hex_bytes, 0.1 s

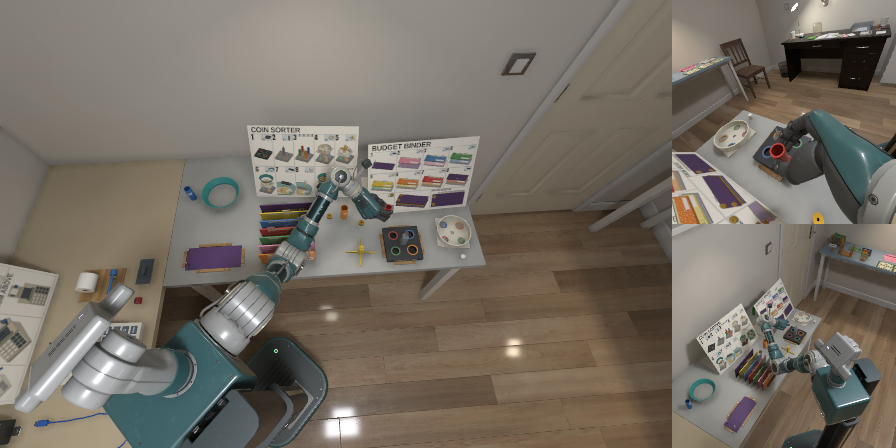R 193 980 561, 69 69 22, 31 -1 -95, 18, tips 15 29 124, 24 63 126, 6 62 125, -10 43 56, -22 41 51. Base. Camera 1151, 1 89 45, 100 -1 0

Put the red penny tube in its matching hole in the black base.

7C98908D0775807885F68800800800800800800800800800800800800800800800800800800
